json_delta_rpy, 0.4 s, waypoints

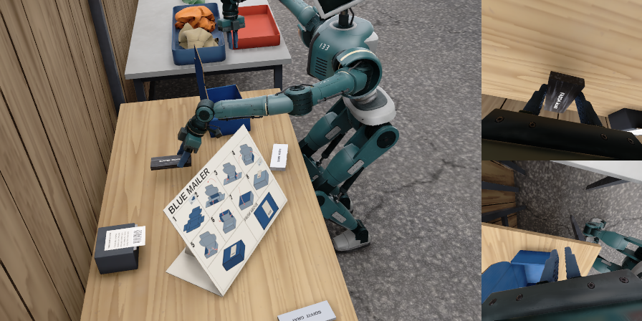R 418 -280 192, 0 15 -99, -94 -33 -5, 14. L 716 325 81, 50 -3 -86, 7 100 1, 54. Base. Camera 698 1654 1086, -11 -78 -62, -98 18 -5

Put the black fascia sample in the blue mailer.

{"right": {"position": {"x": 0.1, "y": 0.3, "z": 0.2}}, "left": {"position": {"x": -85.0, "y": -15.3, "z": 139.1}, "rotation": {"roll": 1.1, "pitch": 3.5, "yaw": -14.3}, "grip": 0.37}}
